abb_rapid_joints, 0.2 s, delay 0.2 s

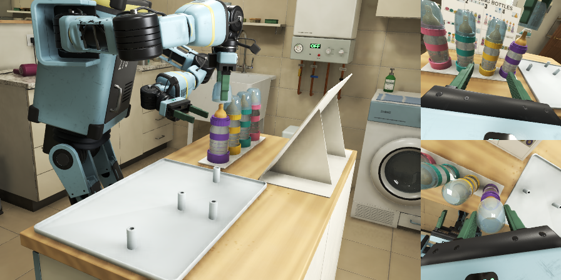R joints 104 47 -82 107 94 -99 46, 442 -226 210, -1 -1 -100, 25 -97 0, 57. L joints 80 5 -118 121 -24 -97 -77, 358 -91 103, 89 -43 -17, -44 -90 -1, 74. Torso joints 498. Base. Camera 509 -1300 416, -8 95 -31, 99 10 5
T_ROB_R: MoveAbsJ [104.1,47.0,-82.1,107.4,94.2,-98.8,46.1], vmax, fine, tool0;
T_ROB_R: g_MoveTo 56.5;
T_ROB_L: MoveAbsJ [79.8,5.2,-118.0,120.8,-23.6,-96.8,-77.2], vmax, fine, tool0;
T_ROB_L: g_MoveTo 73.8;
Set_torso [497.8];
Set_base [0.0,0.0,0.0];

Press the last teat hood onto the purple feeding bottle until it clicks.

T_ROB_R: MoveAbsJ [100.0,44.1,-84.5,102.3,93.9,-99.2,43.9], vmax, fine, tool0;
T_ROB_R: g_MoveTo 46.6;
T_ROB_L: MoveAbsJ [79.8,5.2,-118.0,120.9,-23.6,-96.9,-77.3], vmax, fine, tool0;
Set_base [0.1,0.0,0.0];
